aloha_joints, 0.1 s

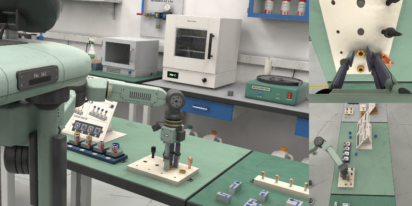R joints -19 108 97 87 72 85 -142, 742 -233 41, 0 0 -100, 97 -23 0, 33. Torso joints 606. Base. Camera -605 -614 584, 92 31 -22, 34 -94 7
[-0.337, 1.876, 1.686, 1.513, 1.254, 1.477, -2.478, 0.28, 0.606, 0.000, 0.000, 0.000]

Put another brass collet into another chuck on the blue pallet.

[-0.337, 1.877, 1.686, 1.512, 1.253, 1.479, -2.478, 0.10, 0.606, 0.000, 0.000, 0.000]
